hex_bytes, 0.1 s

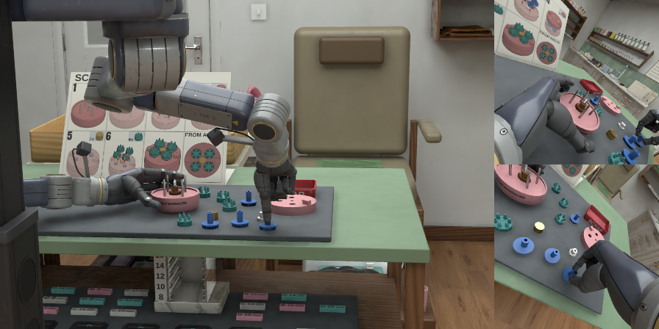R 34 443 1553, 0 100 -1, 11 1 99, 2, tips 15 36 124, 16 59 125, 6 45 63, -10 43 56, -22 42 51. L -172 434 1706, 94 26 -23, -28 18 -94, 96, tips 15 21 118, 21 -115 119, 4 -115 120, -12 -116 116, -28 -111 97. Base. Camera 485, 0 22 98, 100 1 0

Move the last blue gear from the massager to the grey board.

800800800800800800F027FF7F08017F98137FF800800800800800800800800800800800800800800800000800800800800800800800800800800800800800800800800800800
